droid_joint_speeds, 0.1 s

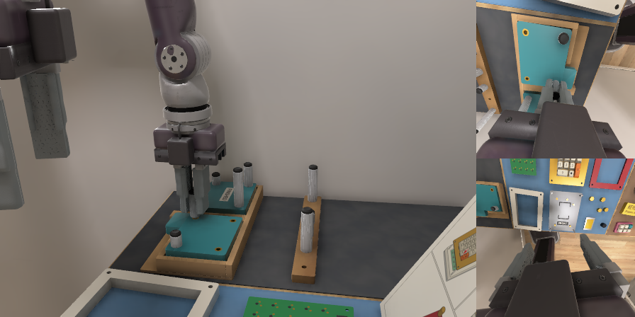R joints 6 1 34 125 0 20 -6, 306 -214 1087, 0 0 -100, 0 -100 0, 94. L joints -17 49 28 92 0 11 -91, 412 81 909, 0 0 -100, -95 32 0, 15. Torso joints 862. Camera 456 -548 1203, 4 94 -34, 100 -5 -3

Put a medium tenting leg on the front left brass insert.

[0.00, 0.00, 0.00, 0.00, 0.00, 0.00, 0.00, 0.00, -0.03, -0.01, 0.01, 0.02, -0.15, -0.02, -1.95, 1.00, 0.000]
